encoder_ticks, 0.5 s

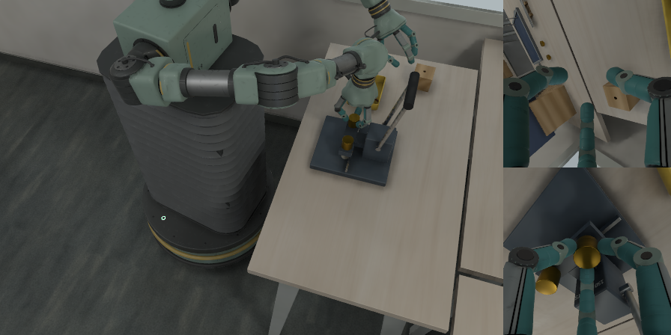R joints 103 -9 -112 66 -92 88 -165, 512 115 103, -2 2 -100, 89 46 -1, 29, tips 0 -22 147, 20 11 147, -20 12 147. L joints 69 69 -63 116 -139 73 -139, 572 340 168, 69 -16 -71, -72 -28 -64, 50, tips 0 33 146, 28 -17 146, -29 -16 146. Torso joints 259. Base. Camera 747 -793 1163, -32 48 -82, 87 49 -5
3223,1950,776,2798,1002,3050,172,29,0,-22,147,20,11,147,-20,12,147,2836,2833,1332,3370,464,2883,472,50,0,33,146,28,-17,146,-29,-16,146,259,0,0,2048

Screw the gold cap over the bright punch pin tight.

3223,1959,784,2819,989,3037,710,10,0,-4,138,-2,-1,134,3,-2,133,2837,2833,1332,3371,464,2884,472,50,0,33,146,28,-17,146,-29,-16,146,259,0,0,2048
